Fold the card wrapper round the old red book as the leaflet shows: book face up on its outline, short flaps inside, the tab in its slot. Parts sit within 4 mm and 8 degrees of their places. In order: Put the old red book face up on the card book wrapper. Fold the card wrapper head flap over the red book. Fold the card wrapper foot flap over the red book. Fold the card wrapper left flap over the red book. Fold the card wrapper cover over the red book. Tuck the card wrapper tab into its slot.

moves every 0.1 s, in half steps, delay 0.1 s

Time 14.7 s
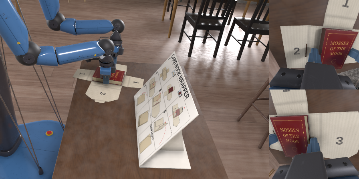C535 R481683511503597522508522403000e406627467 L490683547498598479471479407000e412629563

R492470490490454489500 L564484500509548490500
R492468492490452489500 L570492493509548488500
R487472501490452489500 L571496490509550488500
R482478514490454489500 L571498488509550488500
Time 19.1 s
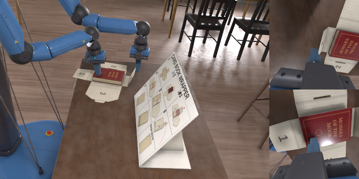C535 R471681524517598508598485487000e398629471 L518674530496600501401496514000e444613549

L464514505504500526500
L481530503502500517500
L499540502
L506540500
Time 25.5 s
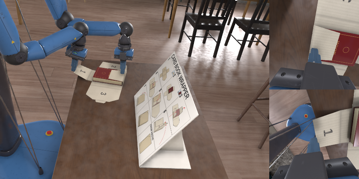C535 R438679529482598502598518487000e393630470 L502681532502599483401504513000e423625557

R529476499500500494500
R532478498499500487500
R536484497499502481500
R540492496496502474500
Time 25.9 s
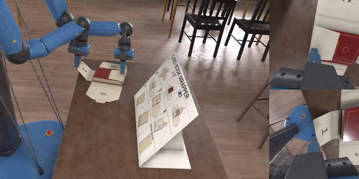C535 R443673528490599501599510487000e394629471 L501681532502599483401504513000e423625557

R547500496496500468500
R547504496496500468500
R543510495496500468500
R538516496497500470500
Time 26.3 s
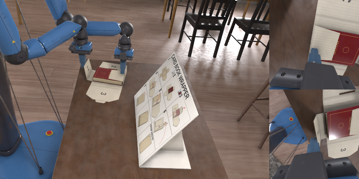C535 R453674527514599498598486487000e392630470 L502681532501599483401503513000e423625557

R521528497499500481500
R504540499
R498542499
R498534501
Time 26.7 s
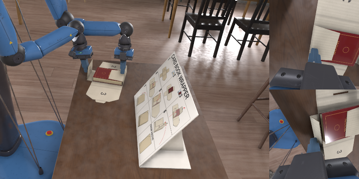C535 R455682527522598497597478487000e390630468 L502681532501599483401504513000e423625557

R502516501
R508498500
R513490499
R517488498499500502500
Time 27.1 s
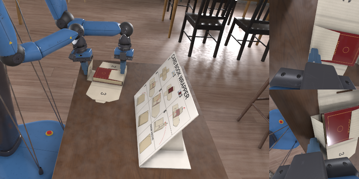C535 R455683527522598497597478487000e390630468 L502681532501599483401504513000e423625557

R519488499502500509500
R521488497502500515500
R525490498503500521500
R528494497504500526500
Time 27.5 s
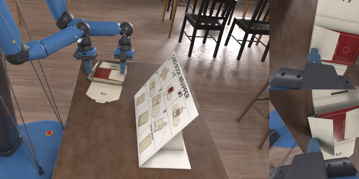C535 R460680526511599499599489487000e396629472 L502681532501599483401504513000e423625557

R528496497502500523500
R528500497501500519500
R524506496501500511500
R519508497
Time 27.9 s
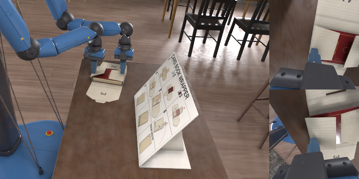C535 R465680525497600500599503487000e405626476 L502681532501599483401503513000e423625557

R515508498
R513506499500500500530
R513502499
R517496498
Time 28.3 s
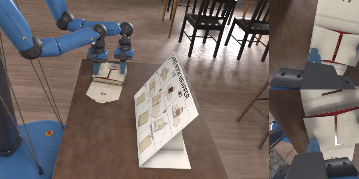C535 R468681525497600500599503487000e406625477 L502681532501599483401504513000e423625557

R524494494507500498500
R532496490516502496500
R541498486520502495500
R547498485520500495500
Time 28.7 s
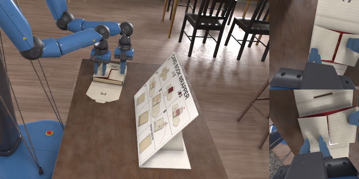C535 R475680523500599510599502486030e408625474 L502681532501599483401504513000e423625557

R547500485518500494500
R545500487514500495500
R527504491507500498500
R509510496502500499500
